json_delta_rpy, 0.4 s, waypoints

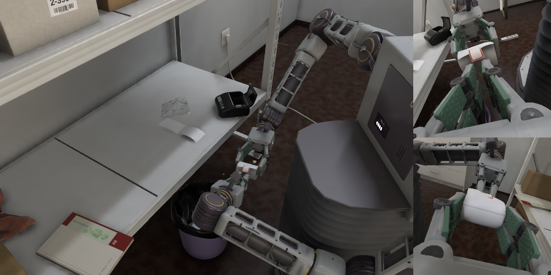R 404 -182 549, 44 88 -15, 89 -45 -6, 64. L 442 -110 548, -47 -78 -41, -87 49 6, 12. Camera 580 620 1357, -3 -76 -65, -100 5 0

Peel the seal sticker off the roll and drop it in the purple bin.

{"right": {"position": {"x": -0.7, "y": 0.1, "z": -0.6}, "rotation": {"roll": 0.2, "pitch": 0.3, "yaw": -0.3}, "grip": 0.47}, "left": {"position": {"x": 0.8, "y": 1.7, "z": 0.6}, "rotation": {"roll": 0.0, "pitch": 0.4, "yaw": -0.1}}}
